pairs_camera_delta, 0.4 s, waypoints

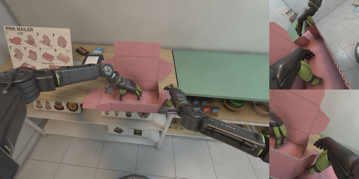R 166 43 671, -22 19 96, 14 -96 22, 84, tips 14 -3 124, 21 96 125, 4 96 125, -12 96 121, -27 96 107. L -27 48 703, 1 66 75, -100 7 -5, 85, tips 15 4 124, 21 -96 125, 4 -97 124, -12 -96 122, -28 -97 106. Base. Head 7 48. Camera 571, 0 -67 -74

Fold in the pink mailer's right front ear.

R: position x=-52 y=+0 z=+15 rotation rx=-12.7 ry=+1.8 rz=-4.5 grip=-1 thumb thumb_x=+2 thumb_y=-1 thumb_z=+0 index index_x=+0 index_y=+3 index_z=+0 middle middle_x=+0 middle_y=+3 middle_z=+0 ring ring_x=+0 ring_y=+3 ring_z=+0 little little_x=+0 little_y=+3 little_z=-1 | L: position x=-3 y=+16 z=+9 rotation rx=-1.0 ry=+0.4 rz=+0.6 grip=-16 thumb thumb_x=-2 thumb_y=-11 thumb_z=+1 index index_x=+0 index_y=+1 index_z=+0 middle middle_x=+2 middle_y=+2 middle_z=+2 ring ring_x=+0 ring_y=+0 ring_z=+0 | base forward=+0 left=+0 turn_left=+0.0
